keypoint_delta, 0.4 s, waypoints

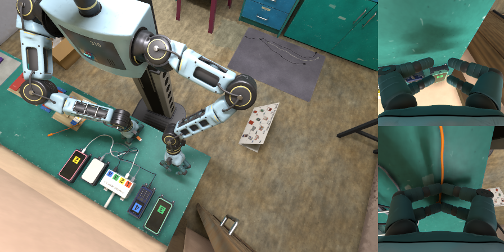R -287 973 289, 0 100 0, 58 0 81, 0, tips 19 -5 109, 19 7 109, -19 5 105, -19 -6 105. L -63 907 94, 3 84 -54, 88 -27 -38, 20, tips 19 18 109, 19 -18 109, -19 -19 109, -19 18 109. Base. Camera 1774, -1 95 32, 100 1 0

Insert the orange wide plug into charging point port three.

R500500500489500485511500515t500487499i500510499m500511504r500490504 L500500500493502503507498497t500497499i500504499m500504499r500496499 B500500500
